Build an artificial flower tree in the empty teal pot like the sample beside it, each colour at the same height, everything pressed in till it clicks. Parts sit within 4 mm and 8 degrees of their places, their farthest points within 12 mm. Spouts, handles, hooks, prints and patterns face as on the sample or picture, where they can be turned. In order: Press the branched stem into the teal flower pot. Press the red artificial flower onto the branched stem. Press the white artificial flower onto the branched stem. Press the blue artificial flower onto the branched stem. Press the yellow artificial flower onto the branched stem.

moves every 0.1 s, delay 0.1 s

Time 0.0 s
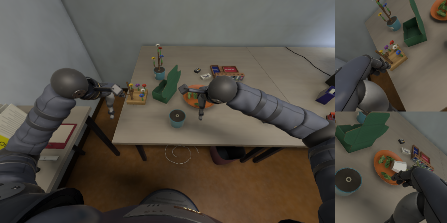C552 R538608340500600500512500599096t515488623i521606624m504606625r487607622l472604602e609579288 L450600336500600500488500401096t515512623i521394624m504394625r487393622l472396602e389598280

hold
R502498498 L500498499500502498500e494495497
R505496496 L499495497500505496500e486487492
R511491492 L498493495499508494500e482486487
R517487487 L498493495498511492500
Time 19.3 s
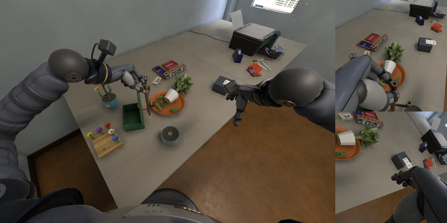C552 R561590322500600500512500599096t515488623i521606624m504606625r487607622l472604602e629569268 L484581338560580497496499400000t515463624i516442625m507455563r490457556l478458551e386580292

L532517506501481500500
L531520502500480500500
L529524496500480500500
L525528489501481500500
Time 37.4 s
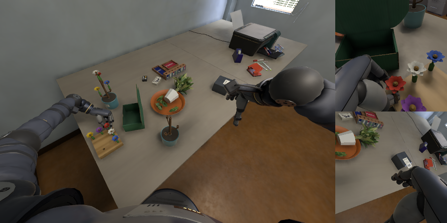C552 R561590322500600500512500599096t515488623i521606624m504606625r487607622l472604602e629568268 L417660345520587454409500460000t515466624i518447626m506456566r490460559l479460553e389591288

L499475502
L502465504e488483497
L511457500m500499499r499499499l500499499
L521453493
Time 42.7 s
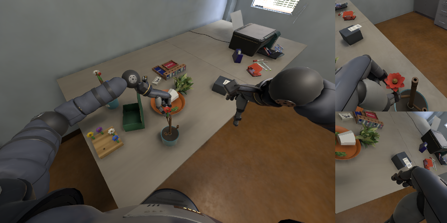C552 R561590322500600500512500599096t515488623i521606624m504606625r487607622l472604602e629569269 L501621342524587456412501453000t517466624i516447626m506455563r490457556l478458551e406590305

L500501499t500501500i500499500
Lt500502500i500498500
Lt500502500i499497500
L499500500t500503500i499496500
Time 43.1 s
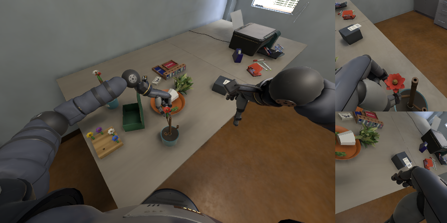C552 R561590322500600500512500599096t515488623i521606624m504606625r487607622l472604602e629568268 L501621341523587456412500453004t517468624i516444626m506455563r490457556l478458551e406589304

L497497505t500510500i499486499m500500502r500500503l500500502
L494494511t499515500i499481499m500501507r500502506l501502505
L489491516t498510500i499485499m500501505r500504505l500501503
L484487517t499504500m500501507r500502505l501502505
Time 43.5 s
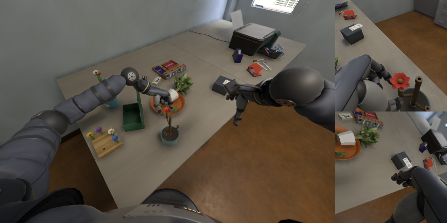C552 R561590322500600500512500599096t515488623i521606624m504606625r487607622l472604602e629568268 L499619345523587456412500453024t516481624i515427625m506456568r490459561l479460555e406588305

L479482505i500499500m500500506r500500502l500501504
L475478490500501500500m500500505r500500502l501502503
L472476474500502499500r500500502l500500502
L470476463499503499500r500500502e464486477
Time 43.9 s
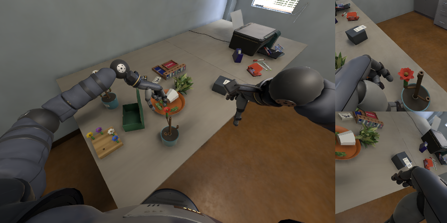C552 R561590322500600500512500599096t515488623i521606624m504606625r487607622l472604602e629568268 L488610342523587456411500454025t516481624i515426625m506456573r490460564l479461559e398584301

L468480458499503500500m500500501r500500502l500500501
L466485459499504500500
L461493464499504500500
L455501471498504500500
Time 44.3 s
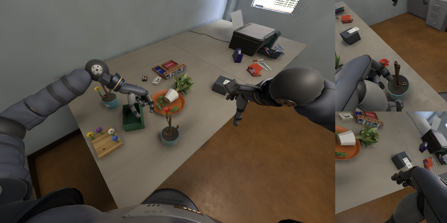C552 R561590322500600500512500599096t515488623i521606624m504606625r487607622l472604602e629568268 L474604326521586454409500459025t516481624i515426625m507456574r490460566l479461560e382578288

L451511481498504499500
L450519491498504499500
L451526502499504500500
L455531511499505500500
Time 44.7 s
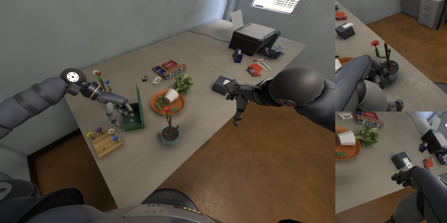C552 R561590322500600500512500599096t515488623i521606624m504606625r487607622l472604602e629568268 L453611321519585452407501464025t516481624i515426625m507456574r490460566l479461560e373573275

L460534518499505500500
L464536523499504500500e508512510
L468537527499504500500e514516518
L472538530499504501500e519519523
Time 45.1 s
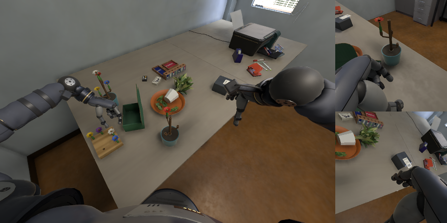C552 R561590322500600500512500599096t515488623i521606624m504606625r487607622l472604602e629568268 L436626330517584449405501469025t516481624i515426625m507456574r490460566l479461560e376578278

L475540531500504501500
L477541531500504501500
L480540527500504500500
L484539522
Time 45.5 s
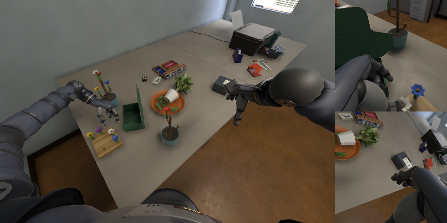C552 R561590322500600500512500599096t515488623i521606624m504606625r487607622l472604602e629568268 L426643343515584447403501475025t516481624i515426625m507456574r490460566l479461560e387586289

L489535513500502501500
L494529505
L498521499
L500513496
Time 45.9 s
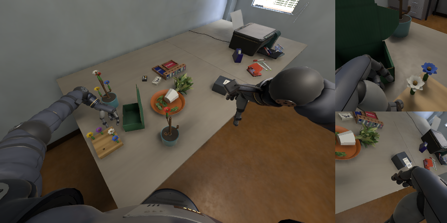C552 R561590322500600500512500599096t515488623i521606624m504606625r487607622l472604602e629568268 L423656346513584447403500476025t516481624i515426625m507456574r490460566l479461560e396591295

L500506497
hold
hold
hold
L501502495t499495500i500505500
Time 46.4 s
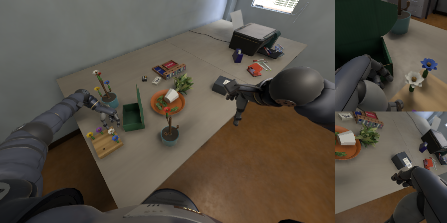C552 R561590322500600500512500599096t515488623i521606624m504606625r487607622l472604602e629568268 L423657345513584447403500476025t516481624i515426625m507456574r490460566l479461560e396592295

L502504489
L504506483i500505500
L505506480t500496500i500505500
L504504482t500496500i500505500
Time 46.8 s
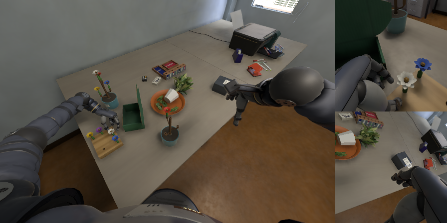C552 R561590322500600500512500599096t515488623i521606624m504606625r487607622l472604602e629568268 L425660339513584447403500477017t515476624i515431625m507456574r490460566l479461560e391593289

L503502487t500496500i500505500e490497490
Lt500496500i500505500
Lt500496500i500505500
L500500500t500496500i500505500
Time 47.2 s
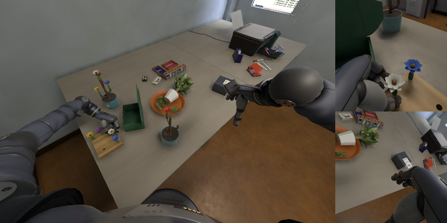C552 R561590322500600500512500599096t515488623i521606624m504606625r487607622l472604602e629569268 L425660335513584447403500476009t515471624i515438626m507456574r490460566l479461560e389592286

Lt500496500i501506500
Lt500496500i501506500
L500500500t500495500i501506500
Lt500495500
